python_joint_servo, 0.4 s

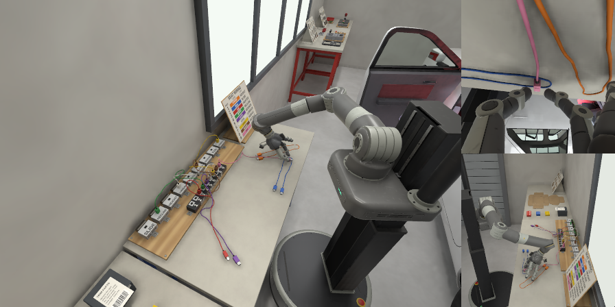R joints 94 92 63 88 140 -130 -36, 239 -418 36, -64 13 -76, -21 -98 0, 24, tips 0 -25 176, 30 124 157, 0 22 178, -30 124 157. Torso joints 894. Base. Camera 528 639 951, 4 -76 -65, -100 -4 -1
arm.servo_j([1.634, 1.611, 1.099, 1.538, 2.446, -2.268, -0.635])
arm.gripper.move(0.024)
arm.move_thumb(0.000, -0.025, 0.176)
arm.move_index(0.030, 0.124, 0.157)
arm.move_middle(0.000, 0.022, 0.178)
arm.move_ring(-0.030, 0.124, 0.157)
torso.move(0.894)
base.move(0.000, 0.000, 0.000)

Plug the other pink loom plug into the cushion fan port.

arm.servo_j([1.631, 1.635, 1.093, 1.523, 2.413, -2.252, -0.647])
arm.move_thumb(0.000, -0.026, 0.176)
arm.move_index(0.030, 0.125, 0.157)
arm.move_middle(0.000, 0.021, 0.178)
torso.move(0.893)
